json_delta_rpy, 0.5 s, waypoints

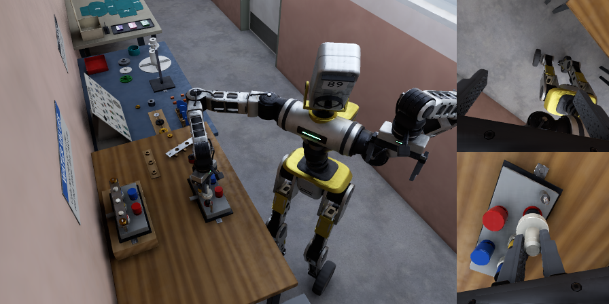R 390 -291 999, 0 0 -100, 99 12 0, 19. L 273 296 1380, 0 0 -100, 0 -100 0, 110. Base. Camera 1062 353 2097, -56 -44 -70, -59 80 -3

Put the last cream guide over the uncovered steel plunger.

{"right": {"position": {"x": -0.8, "y": 0.7, "z": -19.2}, "rotation": {"roll": 0.0, "pitch": 0.0, "yaw": -0.1}, "grip": 0.12}, "left": {"position": {"x": 0.2, "y": 0.3, "z": -0.2}}}
